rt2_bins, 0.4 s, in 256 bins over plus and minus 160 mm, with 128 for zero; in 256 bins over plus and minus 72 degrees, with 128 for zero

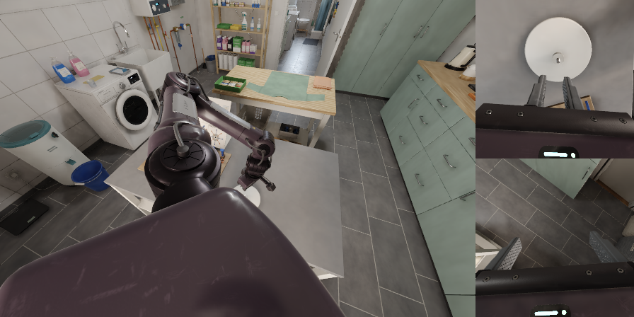R 430 -465 1224, 51 -23 -83, -12 -97 20, 110. L 282 386 983, -6 17 -98, -96 -28 1, 26. Base. Head 65 50. Camera 86 70 1620, 27 58 -76, 90 -43 0

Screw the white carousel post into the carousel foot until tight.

0 130 126 127 128 128 128 0 129 126 128 128 128 128 194 102 150 131 128 128
